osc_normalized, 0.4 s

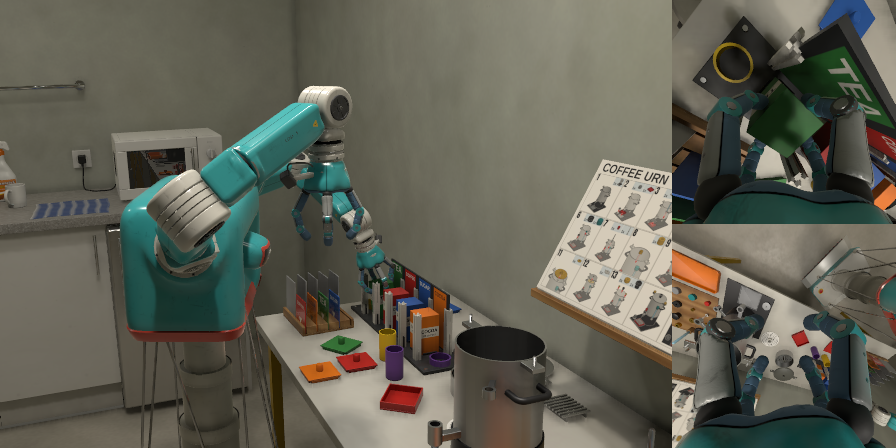R 312 -392 478, 0 0 -100, 0 100 0, 60, tips 0 -37 123, 36 0 123, 0 36 123, -36 0 123. L 445 408 108, 33 13 -94, 88 32 35, 53, tips 0 33 123, 31 0 123, 0 -34 123, -33 0 123. Base. Camera 336 -1559 784, -1 97 -24, 100 0 -2

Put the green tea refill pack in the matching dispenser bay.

[0.000, 0.000, 0.000, 0.000, 0.000, 0.000, 0.06, 0.000, 0.000, 0.000, 0.000, 0.000, 0.000, 0.000, 0.000, 0.000, 0.000, 0.000, 0.000, 0.010, 0.000, -0.007, -0.014, 0.037, -0.008, 0.12, 0.000, 0.070, 0.016, 0.097, 0.000, 0.025, -0.025, -0.105, 0.025, -0.097, 0.000, 0.025, 0.000, 0.000, 0.000]
